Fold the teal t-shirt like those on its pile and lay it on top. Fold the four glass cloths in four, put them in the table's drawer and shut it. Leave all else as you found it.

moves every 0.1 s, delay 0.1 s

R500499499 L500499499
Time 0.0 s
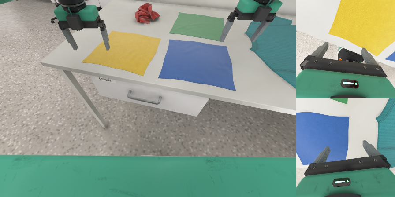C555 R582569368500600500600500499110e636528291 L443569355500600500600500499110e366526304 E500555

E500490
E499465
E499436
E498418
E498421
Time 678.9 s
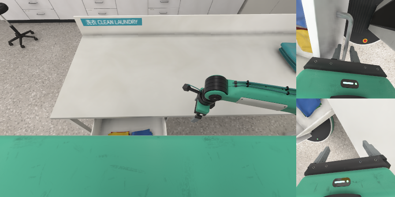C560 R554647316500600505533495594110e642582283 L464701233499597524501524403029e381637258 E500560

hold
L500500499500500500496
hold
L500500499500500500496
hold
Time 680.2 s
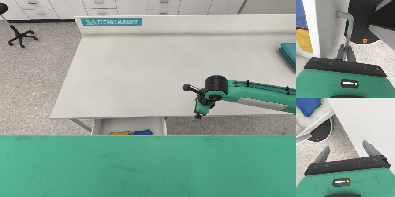C560 R554647316500600505533495594110e642582283 L464701233499597524501524403012e381637258 E500560

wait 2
L500500505502501500500
L500500513503501500500
L499500523505501500500
L499500528507501499500
L499500531507500499500e499495514
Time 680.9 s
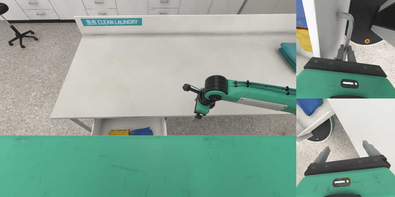C560 R554647316500600505533495594110e642582283 L464701237499596527501527404012e380637260 E500560

L500500531507500500500e500495515
L500501530507501500500e500495513
L500500529508501500500e499495512
L500500530508501500500
L500500531508501500500
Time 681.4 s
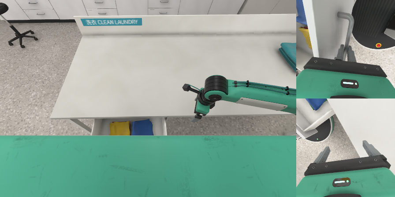C560 R554647316500600505533495594110e642582283 L464701254500592540501540408012e380634267 E500560

L500500531509501500500
L500500530509500500500
L500500530508500500500e501496513
L500499529508501500500e502495514
L501499530509501500500
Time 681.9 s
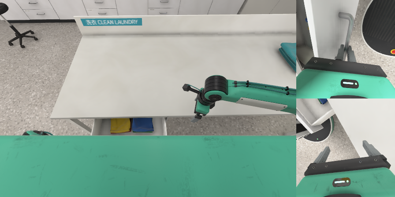C560 R554647316500600505533495594110e642582283 L464701270499585553502553415012e379632272 E500560

L501499530509501500500
L501499529508501500500
L501499529507501500500
L501499529508501500500e502495512
L501499530508501500500e503495513
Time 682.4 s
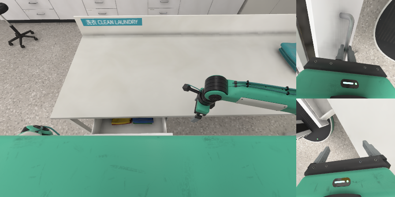C560 R554647316500600505533495594110e643582283 L464701284499577564501564423012e380630276 E500560

L501499529507501500500e502496511
L501498529507501500500e502496510
L501498528505501500500e501495510
L501499527503501500500e501494511
L501499522
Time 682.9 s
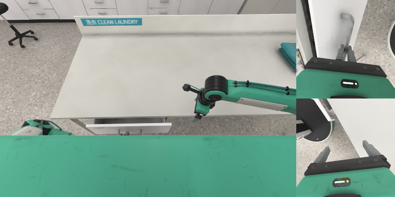C560 R554647315500600505533495594110e643582283 L463700301499568573501573432012e380627281 E500560

L502499515
L502499507501501500500
hold
hold
hold
L502499500
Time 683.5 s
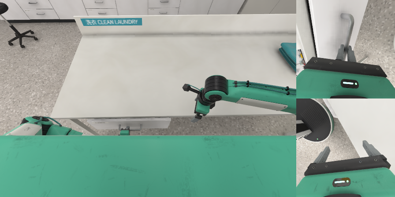C560 R554647315500600505533495594110e643582283 L463700308499567574501574433012e380626284 E500560

L502499501
L502499503
L502499504
L502499505
L502499505
L501499505
